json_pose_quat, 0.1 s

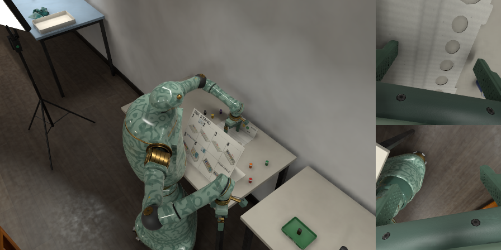R 352 -449 322, 0 0 -100, 0 -100 0, 110. L 410 332 22, -10 -12 -99, -69 -70 15, 107. Base. Camera 323 -1167 1541, -9 71 -70, 99 10 -3
{"right": {"position": [0.352, -0.449, 0.322], "rotation": [0.000, 1.000, 0.000, 0.001], "gripper": 0.110}, "left": {"position": [0.410, 0.332, 0.022], "rotation": [0.073, 0.923, -0.378, -0.024], "gripper": 0.107}, "base": [0.000, 0.000, 0.000]}

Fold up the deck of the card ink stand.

{"right": {"position": [0.352, -0.448, 0.322]}, "left": {"position": [0.406, 0.330, 0.010], "rotation": [0.036, 0.924, -0.381, -0.010]}}
